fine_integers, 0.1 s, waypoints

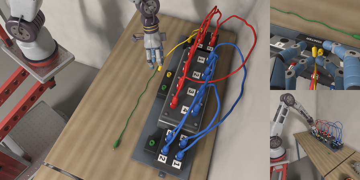R 552 -523 127, -11 -37 -92, 85 44 -28, 33, tips 18 -25 147, 18 24 146, -18 7 143, -18 -7 143. Base. Camera 30 -827 852, 41 34 -85, 64 -77 1
55178,-52337,12739,15042,25930,-5828,3295,1842,-2465,14657,1842,2430,14619,-1842,731,14319,-1842,-715,14281,0,0,0

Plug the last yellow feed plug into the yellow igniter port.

56869,-54195,12852,16880,23198,-4813,3237,1842,-2406,14646,1842,2439,14613,-1842,-1146,13235,-1842,1165,13202,-45,-16,0
